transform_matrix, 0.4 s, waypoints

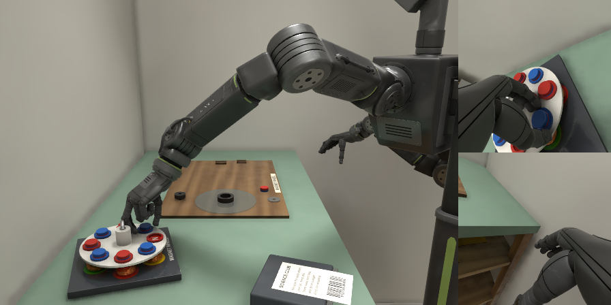R 431 -146 13, 20 29 -93, 98 -5 20, 81, tips 13 -10 103, 18 89 104, 3 90 105, -11 90 102, -24 88 86. L 285 711 58, -1 -1 -100, -12 -99 1, 35, tips 13 -16 105, 20 -63 106, 5 -64 106, -8 -34 52, -18 -33 47. Base. Camera -411 1044 430, 75 -61 -27, -63 -77 -1
right matrix: -0.008 0.979 0.204 0.431 0.955 -0.053 0.290 -0.146 0.295 0.198 -0.935 0.013; gripper: 0.081; thumb: 0.013 -0.010 0.103; index: 0.018 0.089 0.104; middle: 0.003 0.090 0.105; ring: -0.011 0.090 0.102; little: -0.024 0.088 0.086
left matrix: 0.992 -0.124 -0.006 0.285 -0.124 -0.992 -0.012 0.711 -0.005 0.013 -1.000 0.058; gripper: 0.035; thumb: 0.013 -0.016 0.105; index: 0.020 -0.063 0.106; middle: 0.005 -0.064 0.106; ring: -0.008 -0.034 0.052; little: -0.018 -0.033 0.047
base: 0.000 0.000 0.000

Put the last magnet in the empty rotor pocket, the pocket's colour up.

right matrix: -0.008 0.979 0.205 0.430 0.955 -0.053 0.291 -0.146 0.295 0.198 -0.935 0.013
left matrix: 0.933 -0.359 0.001 0.289 -0.359 -0.933 -0.003 0.681 0.003 0.003 -1.000 0.130; gripper: 0.033; middle: 0.005 -0.063 0.106; ring: -0.008 -0.034 0.056; little: -0.018 -0.033 0.050
